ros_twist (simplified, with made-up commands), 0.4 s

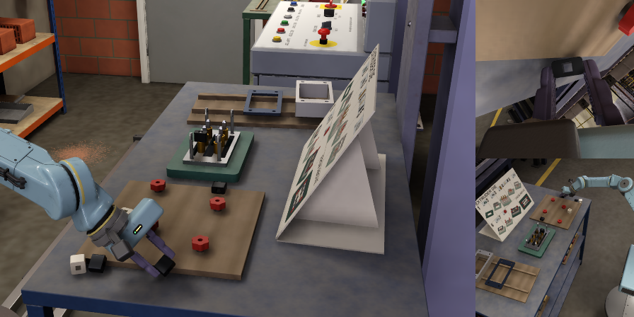R 743 -360 22, 66 10 -75, 51 67 54, 27. Base. Camera 1021 -1163 615, -16 89 -43, 98 17 0

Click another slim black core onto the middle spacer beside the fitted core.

twist: {linear: {x: -0.010, y: 0.110, z: 0.076}, angular: {x: 0.23, y: 0.19, z: -0.10}}
gripper: {position: 0.000}
cmd_vel: {linear: {x: 0.000, y: 0.000}, angular: {z: 0.000}}
